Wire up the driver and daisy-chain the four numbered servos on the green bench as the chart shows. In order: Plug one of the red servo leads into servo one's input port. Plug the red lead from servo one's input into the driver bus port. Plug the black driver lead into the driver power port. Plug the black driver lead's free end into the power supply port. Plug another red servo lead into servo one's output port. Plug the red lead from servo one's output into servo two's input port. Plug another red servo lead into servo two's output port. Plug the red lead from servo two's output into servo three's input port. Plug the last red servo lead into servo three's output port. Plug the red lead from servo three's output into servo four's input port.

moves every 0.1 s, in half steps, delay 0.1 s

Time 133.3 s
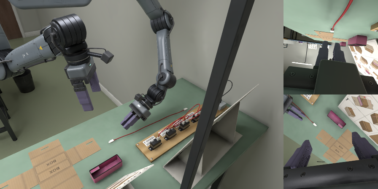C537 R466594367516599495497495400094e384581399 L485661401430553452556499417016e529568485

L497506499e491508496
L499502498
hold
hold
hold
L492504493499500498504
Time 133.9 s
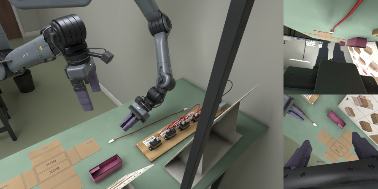C537 R467594367516599495497495400094e384581399 L484663400429551451557501418016e526570484

L482510487e480516492
L472512481e468524487
L471514479e463526486
L470514477e462526484
L468514478e461524482
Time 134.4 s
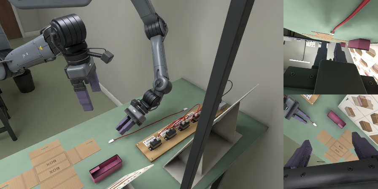C537 R467594367516599495497495400094e384581399 L479665397430552451557500418020e520574482

L468516478e462522479
L472520481e472518476
L482524487e485514476
L493524495e492510477
L499516498
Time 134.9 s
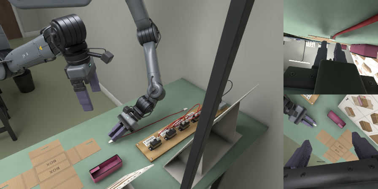C537 R466594367516599495497495400094e384581399 L471670391430552451557500418020e512580476

L498508501
L500504500
hold
hold
L500502500500500500480
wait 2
